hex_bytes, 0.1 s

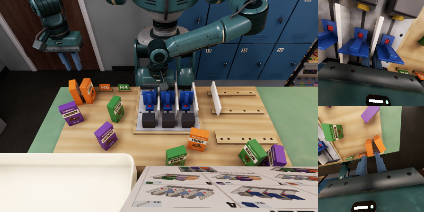R -306 403 530, 0 100 1, -100 0 1, 26. L -7 543 512, 0 100 0, -100 0 1, 7. Base. Camera 1447, -1 76 65, 100 1 0

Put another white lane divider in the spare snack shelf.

800800800800800800C3C800800800800800800CE8800800800
